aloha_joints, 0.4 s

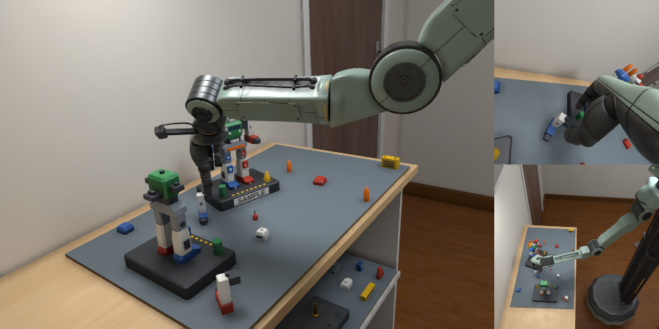R joints -19 38 53 -36 -72 66, 782 122 105, 4 -4 -100, 75 -66 6, 32, tips 19 21 149, 19 91 149, 8 52 89, -13 48 79. Torso joints 762. Base. Camera 137 724 476, 61 -71 -36, -78 -62 -8
[-0.325, 0.656, 0.933, -0.634, -1.257, 1.146, 0.27, 0.019, 0.021, 0.149, 0.019, 0.091, 0.149, 0.008, 0.052, 0.089, -0.013, 0.048, 0.079, 0.762, 0.000, 0.000, 0.000]

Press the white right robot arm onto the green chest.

[-0.327, 0.660, 0.896, -0.641, -1.231, 1.169, 0.22, 0.019, 0.026, 0.149, 0.019, 0.087, 0.150, 0.008, 0.052, 0.089, -0.013, 0.048, 0.079, 0.762, 0.000, 0.000, 0.000]
